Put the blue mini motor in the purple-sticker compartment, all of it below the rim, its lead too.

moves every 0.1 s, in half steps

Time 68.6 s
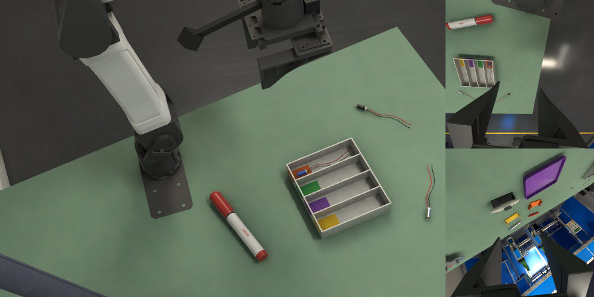C557 R542708255555561557453467582075 L488698411501600500476501597075

L500500500500500500496
L504504495502500499500
L506508488503500498488
L513518471505498494500
L522530452509496488480
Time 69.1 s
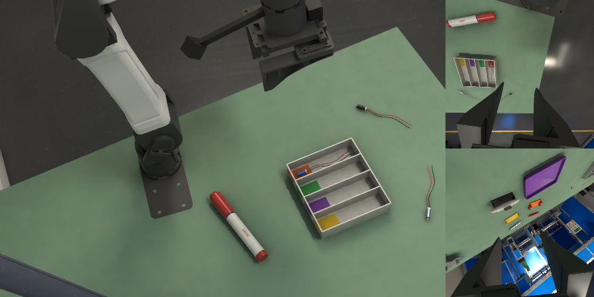C557 R542708255555561557453467582075 L490700408503600502476499597049

L530544436513494483500
L537556426513492478478
L541568420512490469500
L539576422508488464497
L533578436504488462500
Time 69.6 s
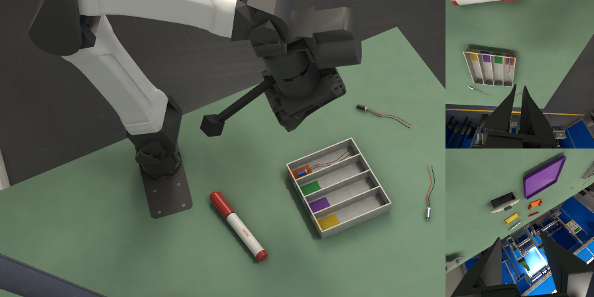C557 R542708255555561557453467582075 L497712393520598510470497595015

L524572455501490467500
L513560473499492478500
L505546486
L501532494
L499520498
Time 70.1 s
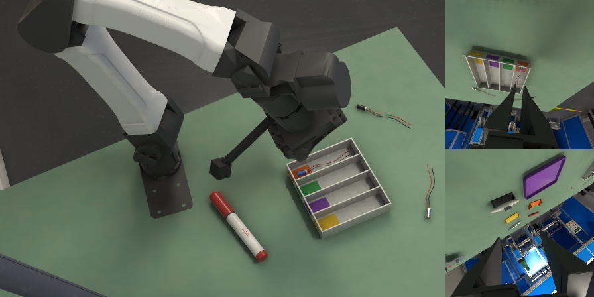C557 R542708255555561557453467582075 L500724387534594511465502594015

L499512498
hold
hold
L498506501
L500516503
L500530503501502502500
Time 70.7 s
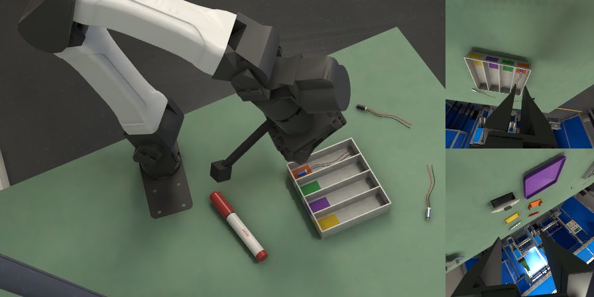C557 R542708255555561557453467582075 L500726387534594511465502594015

L500544503
L500554503
L500552503500500500500
L501546502
L500532500
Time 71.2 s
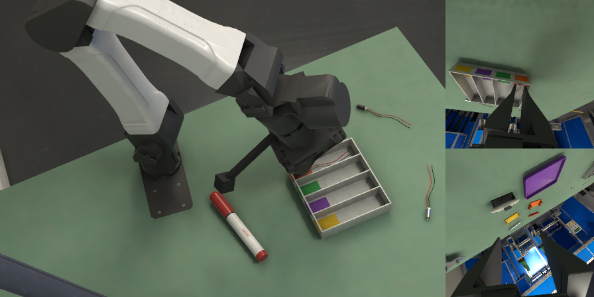C557 R542708255555561557453467582075 L500735387534594511466502594015

L500522500
hold
hold
hold
L498504501500500500492
